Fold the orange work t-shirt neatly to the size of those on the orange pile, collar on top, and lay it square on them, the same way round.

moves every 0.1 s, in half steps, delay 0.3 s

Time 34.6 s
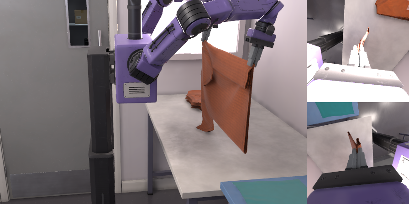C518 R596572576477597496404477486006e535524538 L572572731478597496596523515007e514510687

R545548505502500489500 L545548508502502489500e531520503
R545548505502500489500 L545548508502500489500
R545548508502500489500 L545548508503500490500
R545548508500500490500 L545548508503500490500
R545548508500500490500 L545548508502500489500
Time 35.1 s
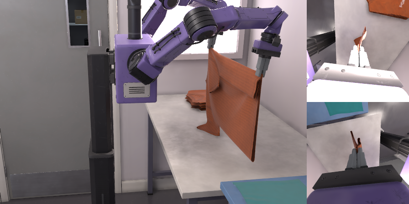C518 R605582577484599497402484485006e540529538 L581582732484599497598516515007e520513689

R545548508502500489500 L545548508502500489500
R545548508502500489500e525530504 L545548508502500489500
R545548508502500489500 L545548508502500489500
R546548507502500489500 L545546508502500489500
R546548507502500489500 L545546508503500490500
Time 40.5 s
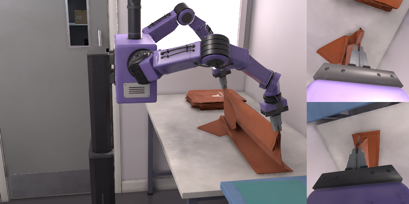C518 R630641581526596504405527486006e553550537 L606641736526597505596474514005e541532697

R458532493500500493500 L458532496501500492500
R458532496500500493500 L458534496501500492500
R457534494500500493500 L458534496
R458534493503500493500 L457534494501500494500
R458534493503500493500 L458534493503500493500
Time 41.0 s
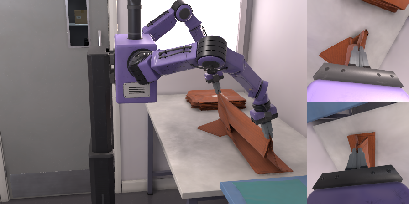C518 R621648580532595505406532486006e550551531 L597647735532595506594468514005e538529702

R458534493503500493500 L458534493501500492500
R458532493500500493500 L458534493501500492500e463514604
R458532496501500492500 L457532494501500492500e463522597
R458532493500500493500 L459532494501500492500e467526585
R458534493501500492500 L460532492501500492500e472528571
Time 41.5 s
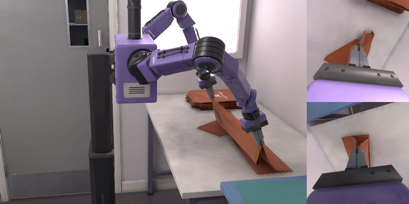C518 R613655578537593506408537486006e547551528 L589655733536593507592463513004e533528718

R460534492501500492500 L460532492501500492500e476530563
R458534493501500492500 L458532493501500492500e479532554
R458532493500500493500 L458532493501500492500e482532547
R458532493500500493500 L458534493500500493500e483536546
R458532493501500492500 L458534493500500493500e482536544
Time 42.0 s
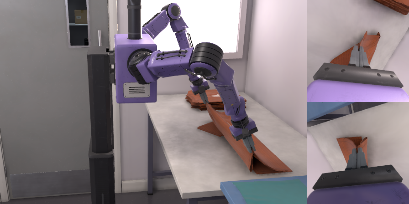C518 R604662577542591507410542487006e545555523 L580661732541591507590458513004e527534735

R460534492 L460532492501500492500
R458534493503500493500 L460532492501500492500
R463530492501500494500 L463530492501500492500
R464528494500500493500 L464528494
R469524495501500494500 L468524496501500494500
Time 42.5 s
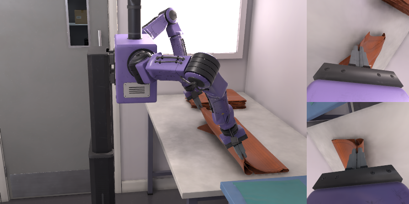C518 R596668576547588507413547487006e541562518 L572668731546588508587453512004e523541744

R470522496501500494500 L470522496501500494500
R478518496501500494500 L476518497501500494500
R480516497 L479516498
R483512497500500497500 L483512497500500497500e487522516
R486510498 L486512498500500497500e489518515
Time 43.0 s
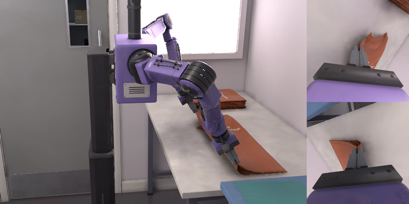C518 R589674574550586508415551487006e537569514 L565674729550586508585449512004e520548751

hold
hold
hold
hold
hold
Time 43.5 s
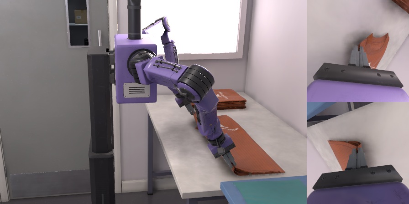C518 R586676574552585508416552487006e536571513 L562676729552585509584448512004e518552754

hold
R497500500 L497500500500498500500
R494502499502500499500 L494504499
R490506497500500497500 L489506498
R486508498 L484508499500500497500
R483510497500500497500 L482510498
R480512497 L480512497
R480512497500500497500 L480512497500500497500
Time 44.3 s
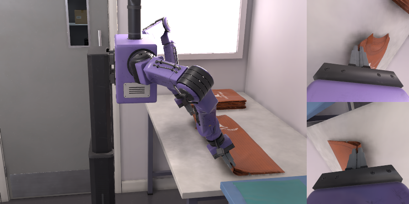C518 R585677574552585509416553488006e535572512 L561677729552585509584448513004e518553754

R479510495500500497500 L480510497
R478510496 L479510498500498497500
R478510496500500497500 L478508496500500497500e498516504
R478510496 L478510496500500497500e502510503
R478508496500500497500 L478508496500500497500e508512497
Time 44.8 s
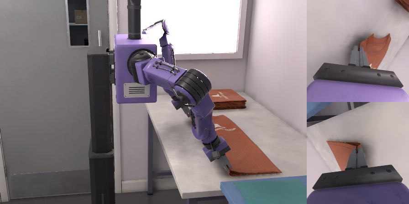C518 R582679573554584509417554488006e533574511 L558679728553584509583446512004e516556756

R480508497e483514490 L480508497500500497500e504512499
R480508497500500497500e478518489 L480506497500500497500e501510502
R484506499e470524485 L483506497500500497500
R486504498e464526484 L486504498
Re472520488
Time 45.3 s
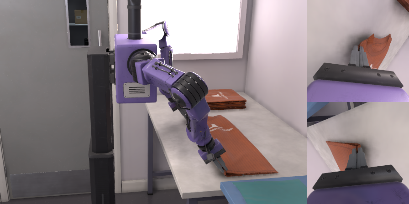C518 R577681572555583509418556488006e531576510 L553681727555583509582445512004e517559757

L496500501
R499500498 L498500501
hold
hold
hold
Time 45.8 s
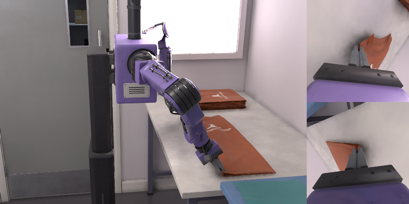C518 R575682572556583509418556488006e525581507 L551682727555583510582444512004e516560757

R502496499 L503496500
R506492501498500501500 L506492501
R511486502 L511486502498500501500
R514482502498500504500 L515482504500500503500
R520478503 L521478505499500506500
R524474503499502506500 L525474504499500506500
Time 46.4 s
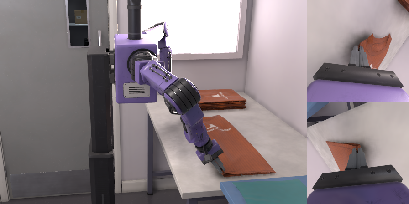C518 R575681572555583509418556488006e525580507 L551681727555583509582444512004e516560757

R530470504499500506500 L530470504499500506500
R532466504499500508500 L533466506500500507500
R536462506499500508500 L536462506499500508500
R539458507499500508500 L540458508499498508500
R541458506499500508500 L542458507499498508500e509442464
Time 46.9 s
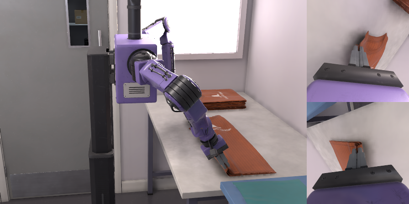C518 R580676573553585508416553487006e526578507 L556676728553585508584447513004e518553754

R541456506500500510500 L542456507500500510500e510444459
R542456507498500511500 L542456507500500510500e510444456
R542456507497500510500 L542456507500500510500e513444449
R542456507497500510495 L542456507499500508500e514446444
R540456508499500508500 L542456507499500508500e515450441
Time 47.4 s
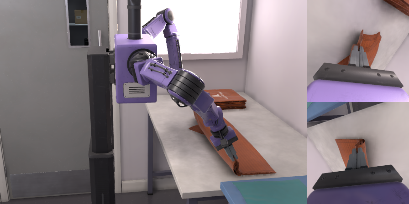C518 R588668574547588508413548487006e528574508 L564668729547588508587453513004e520541747

R541454506499500508500 L540456508499500508500
R539454507499500508500 L540454508500500510500
R539454507500500510500 L540454508500500510500
R539456507500500510500 L540454508500500510500
R541454506498500511500 L541454506499500508500
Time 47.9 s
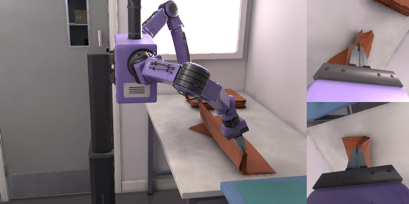C518 R596660576542591507410542486004e532568511 L572660730542591507590458514004e523531736

R541454506497500510500e520476518 L541454506499500508500
R539454507497500510500e521480519 L538454505499500508500
R537454508499500508500 L539454507500498510500
R537452508499500508500 L539452507500498510500
R536452506499500508500 L538452505498500511500
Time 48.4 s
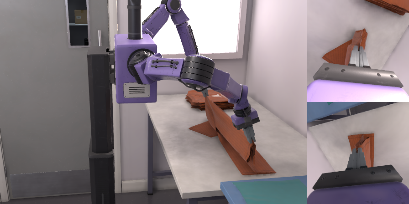C518 R605649577534594505407535486004e537563515 L581650732535594506593465514004e526523721

R536452506498500511500 L536452506497500510500
R536452506498500511500 L535450507499500508500
R535448507497500510500 L535450507499500508500
R533448506499500508500 L533450506500500510500
R531448505499500508500 L531448505500500510500e509500467
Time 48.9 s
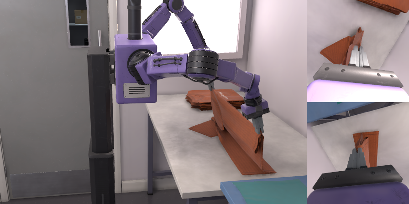C518 R612640578528596504405528486004e541558519 L588640733528596505595472515004e528520709

R530448504499500508500 L530448504500500510500e506500471
R527448503499500508500 L525448504499500508500e504500478
R522450504499500508500 L522452504499500508500
R517454503499500508500 L517454503499500508500
R512458504497500507500 L512458504
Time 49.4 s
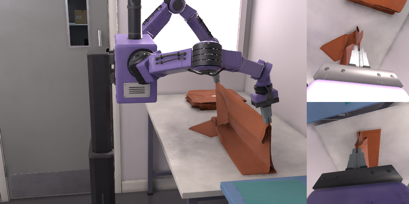C518 R619630579523597503404523485004e545553525 L595630734522597504596477515004e529520702

R508464501497500507500e505492511 L508462501499500506500
R506468501499500506500 L506468501499500506500
R502474499 L503474500
R502480499500500503500 L501480502
L500488500500500503500
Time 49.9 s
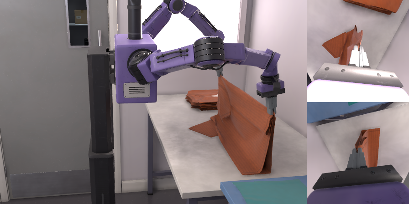C518 R622620580517599502403517485004e547550529 L598620735517598503597483515004e529519699

hold
hold
R500498500
hold
hold
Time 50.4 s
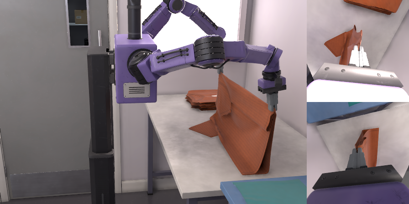C518 R623617580515599502402515485004e548549529 L599617735515599503598485515004e528519699

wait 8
Re498478511
Re495454523
Re493436535
R497498500e491430543
Re490430551
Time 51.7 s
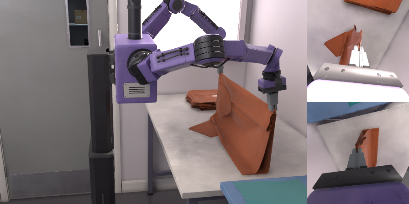C518 R623617580515599502402515485004e548549530 L599617735515599502598485515004e528519699

Re490432559
R500498497e491438563
Re491442567
Re492448572
Re492454569 L498500501
